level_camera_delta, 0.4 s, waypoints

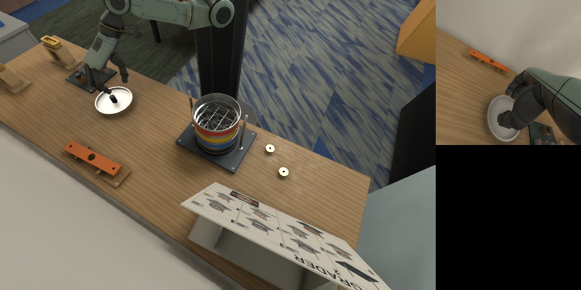R -376 528 562, -1 100 -2, -69 -3 -73, 53, tips 19 20 148, 27 91 150, 6 92 150, -16 93 145. Base. Camera 656, 0 87 50, 100 0 0

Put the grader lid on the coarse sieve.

R447550523502494498499t500500500i500500500m500500500 B500500500
